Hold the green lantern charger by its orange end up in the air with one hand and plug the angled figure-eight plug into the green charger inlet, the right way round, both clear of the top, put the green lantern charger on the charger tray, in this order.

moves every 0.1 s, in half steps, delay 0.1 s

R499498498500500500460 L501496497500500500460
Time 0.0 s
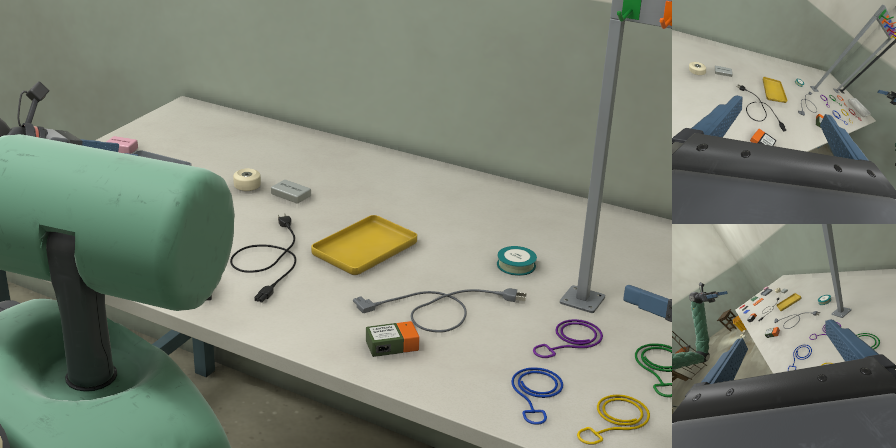C529 R609687546448520583585523548110e608758410 L423686644589527536543476413110e334764550

R491502506497500497460 L512500493501502502460
R477508518493500494460 L530508484500502506460
R459516533487498490460 L551516476499504513500
R445524545481496484460 L572524469498506518471
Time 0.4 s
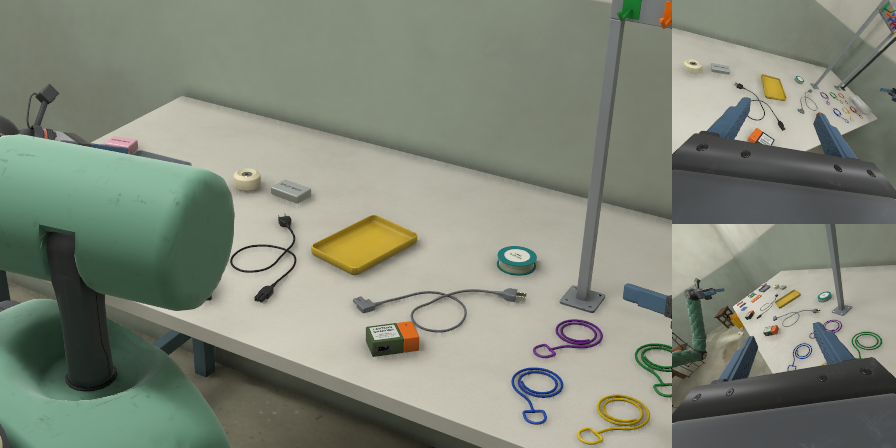C529 R604689550448527581585522547060e609755412 L430688641588531534542477412070e333763551

R436526555477496481500 L585530464499508520500
R433528559476498482500e513466566 L590532460500508522500
R430528558476498482500e508466574 L590532460500510522500
R432528557476496482500e506464575 L588530461500510522500
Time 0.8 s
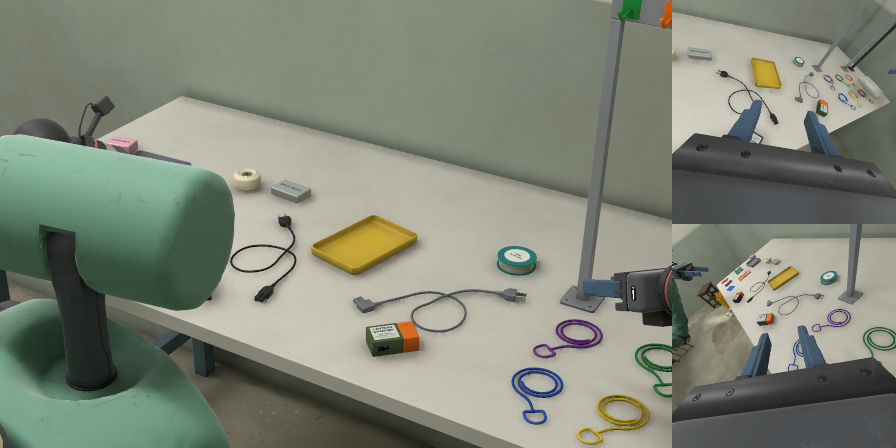C529 R589696564451548573587519546039e613748425 L449696633584545529540483410060e330754557

R434528556475496480500e504460580 L588530461499508520500
R434528556477498479500 L587528459499508520500
R431526555477498481500 L588528461500508522500
R431526555476496482500 L590528460500508522500
